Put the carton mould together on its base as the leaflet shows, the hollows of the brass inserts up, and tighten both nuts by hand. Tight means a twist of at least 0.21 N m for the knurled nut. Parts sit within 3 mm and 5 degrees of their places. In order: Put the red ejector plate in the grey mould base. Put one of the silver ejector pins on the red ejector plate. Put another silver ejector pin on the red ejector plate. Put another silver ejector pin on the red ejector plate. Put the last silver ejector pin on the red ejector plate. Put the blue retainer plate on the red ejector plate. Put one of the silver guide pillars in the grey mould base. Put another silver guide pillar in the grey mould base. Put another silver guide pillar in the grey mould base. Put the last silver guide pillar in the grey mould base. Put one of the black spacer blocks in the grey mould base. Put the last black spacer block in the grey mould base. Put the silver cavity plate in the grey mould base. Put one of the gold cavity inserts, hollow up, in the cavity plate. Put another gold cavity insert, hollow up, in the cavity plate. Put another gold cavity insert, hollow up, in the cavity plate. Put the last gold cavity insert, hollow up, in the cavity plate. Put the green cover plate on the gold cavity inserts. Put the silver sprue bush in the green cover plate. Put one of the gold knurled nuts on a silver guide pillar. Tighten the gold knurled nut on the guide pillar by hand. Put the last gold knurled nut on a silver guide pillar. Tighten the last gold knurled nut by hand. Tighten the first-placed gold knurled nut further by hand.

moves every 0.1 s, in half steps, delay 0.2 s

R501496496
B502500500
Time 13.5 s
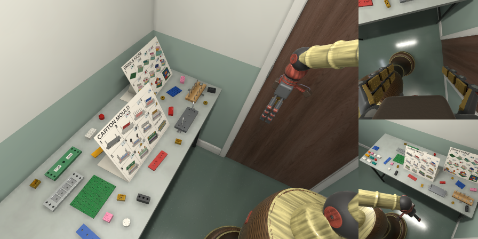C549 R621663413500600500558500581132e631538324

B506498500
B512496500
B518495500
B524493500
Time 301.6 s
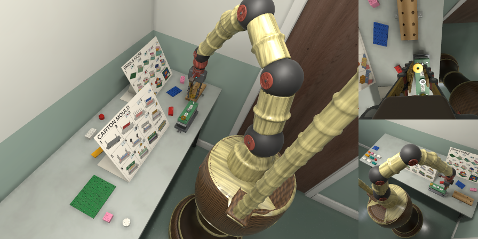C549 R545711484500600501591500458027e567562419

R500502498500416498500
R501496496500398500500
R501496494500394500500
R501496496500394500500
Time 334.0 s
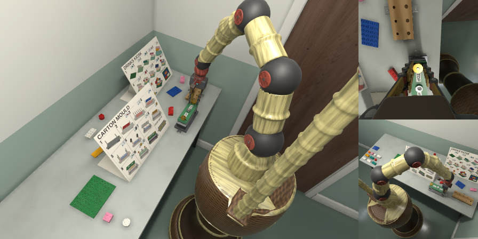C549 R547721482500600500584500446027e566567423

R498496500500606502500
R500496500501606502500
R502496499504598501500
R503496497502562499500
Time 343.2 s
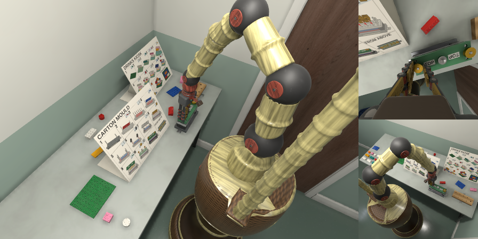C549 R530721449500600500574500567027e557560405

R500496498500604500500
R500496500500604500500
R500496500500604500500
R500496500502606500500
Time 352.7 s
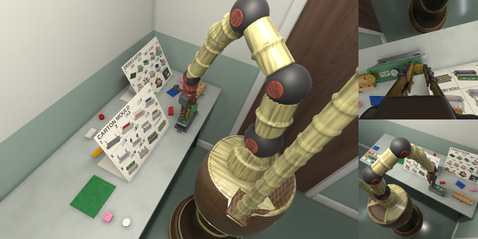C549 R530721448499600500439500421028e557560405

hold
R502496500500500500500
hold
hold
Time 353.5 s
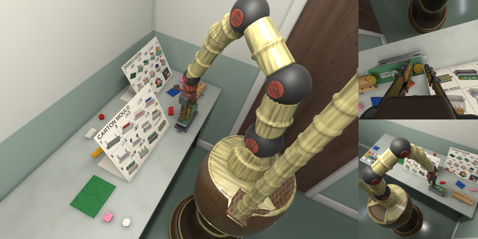C549 R530721449500600500438500422037e557560405

R502496499500392500500
R502496499500390500500
R500498498500390500500
R500498498500388500500
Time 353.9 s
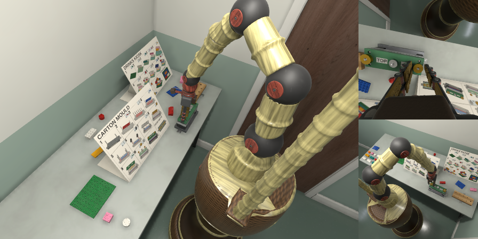C549 R530721449500600500487500401037e557560405

R500498498500388500500
R502496499500390500500
R502496499500390500500
R500496498502388500500
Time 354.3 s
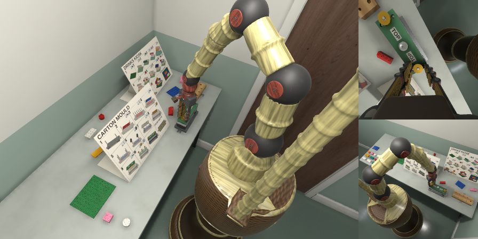C549 R530721448500600500564500423037e557560405

R500498498500388500500
R500498498500388500463
R502498500500390500500
R502496500500398500500
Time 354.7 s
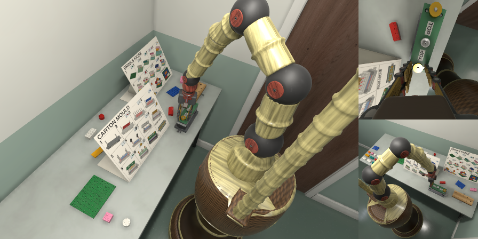C549 R530721448500600500600500495037e557560405

R500496498500434500500
R500496498
hold
R500496498500508500500
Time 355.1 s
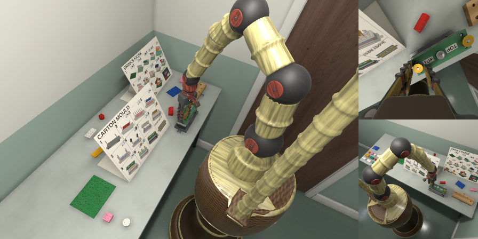C549 R530721449500600500580500560032e557560405

R500496498500542500500
R500496498502582500500
R500498498502600500500
R500496502500604502500
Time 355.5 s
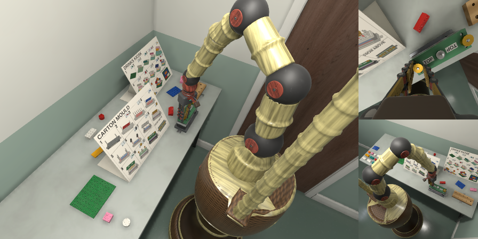C549 R530721449500600500586500551028e557560405

R502498500500606502500
R500498498500606500500
R500496498500606500500
R502496500500606500500
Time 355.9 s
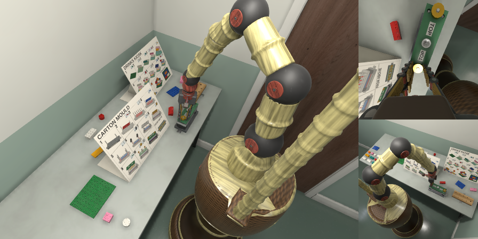C549 R530721449500600500598500479028e557560405

R504498501501606502500
R502498499502606500500
R502496500500604500500
R504496501498598500500
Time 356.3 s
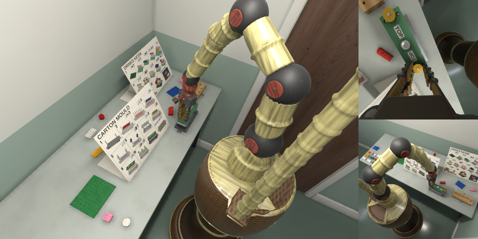C549 R530721448500600500556500417028e557560405

R506496499500564500500
hold
hold
hold
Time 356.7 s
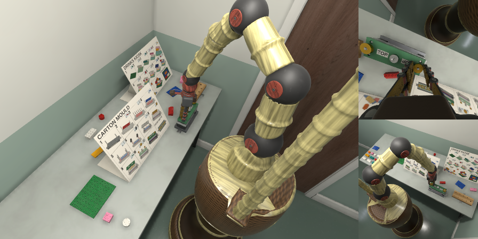C549 R530721448500600500495500400028e557560405

R502496500500524500500
R502496500500542500500
R502498500502532500500
hold
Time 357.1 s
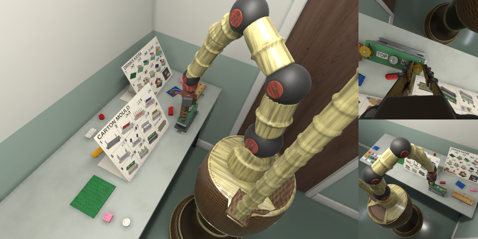C549 R530721448500600500487500401028e557560405

hold
R504498499500502498500
hold
hold
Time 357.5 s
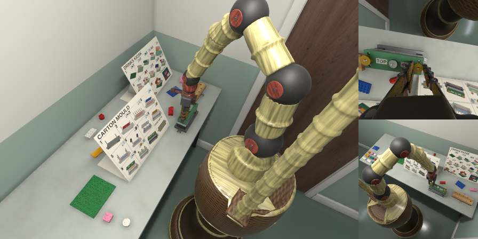C549 R530721448499600500474500403027e557560405

R504496499500522500500
R504496499500542500500
R504498499500532500500
hold
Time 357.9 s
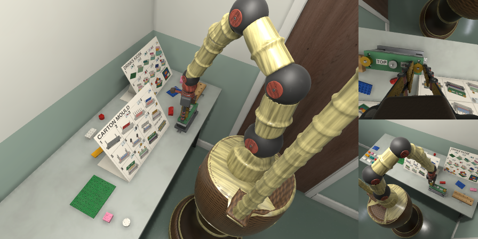C549 R530721448500600500468500405027e557560405

hold
R505498497500524498500
R505498497500542498500
R505498497500534500500
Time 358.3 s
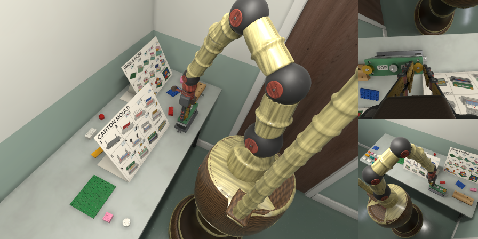C549 R530721449499600500455500411027e557560405

hold
hold
R502498499500502498511
hold
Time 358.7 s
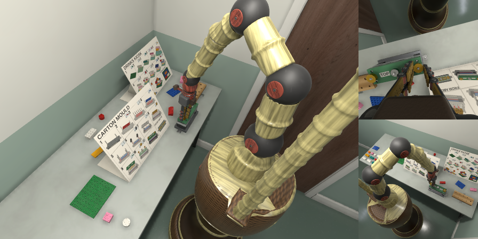C549 R530721449499600501438500421028e557560405

hold
hold
hold
hold
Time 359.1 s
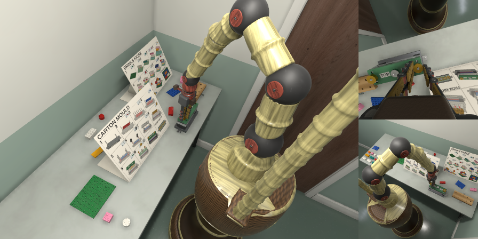C549 R530721448500600500437500422027e557560405

hold
hold
hold
hold
R502476499
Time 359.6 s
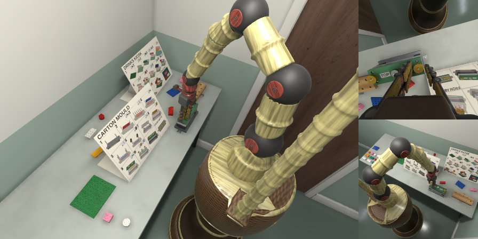C549 R530721449500600501437501422039e557560405

R500454498
R500424498
R500406498
R496400501
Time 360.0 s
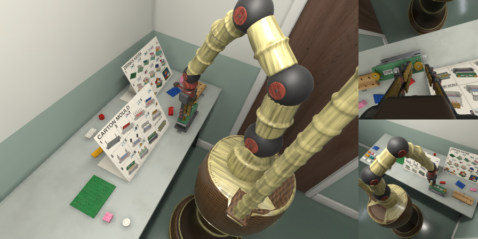C549 R530715449500600501438501422039e559557402

R494412501
R488440507
R483468510
R488488505
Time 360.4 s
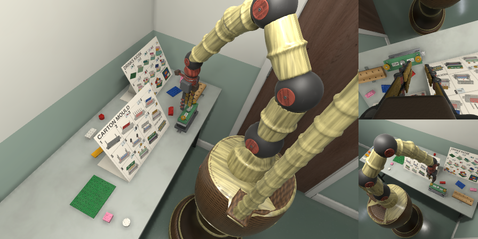C549 R529695449500600501437501422039e565547391

hold
R502496499
hold
hold
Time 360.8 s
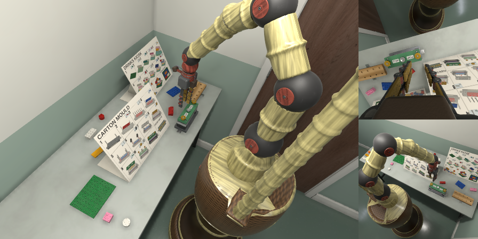C549 R527693450501600501438501422039e565547391

hold
hold
hold
hold
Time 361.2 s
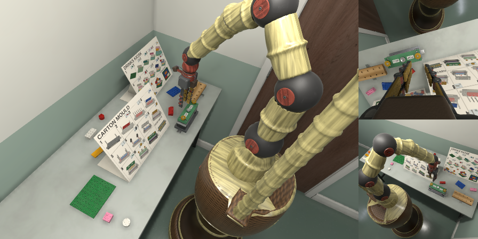C549 R527693450500600501437501422039e565547391

hold
hold
hold
hold
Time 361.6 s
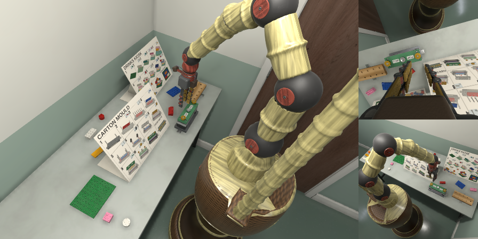C549 R527693450500600501438501422039e565547391

hold
hold
hold
hold
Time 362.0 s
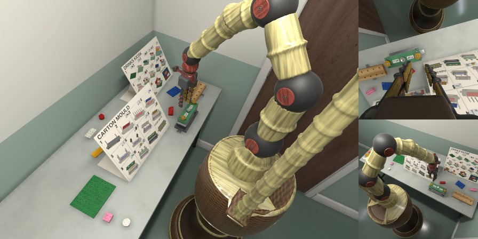C549 R527693450500600501438501422039e565547391

done
